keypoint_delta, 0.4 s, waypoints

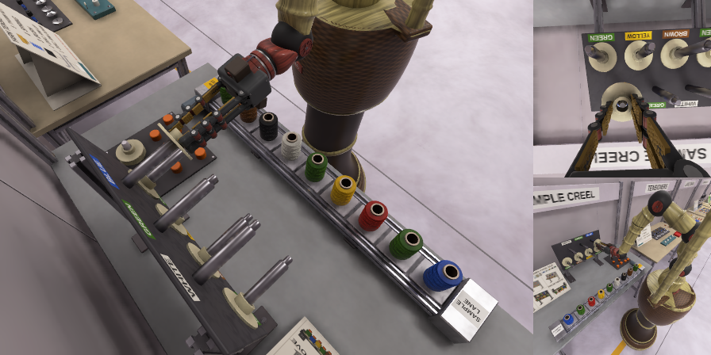R -162 445 360, -73 21 -65, 66 0 -75, 36. Base. Camera 820, -2 86 50, 100 2 0

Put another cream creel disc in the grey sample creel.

R460511465509500489491500509 B500500500
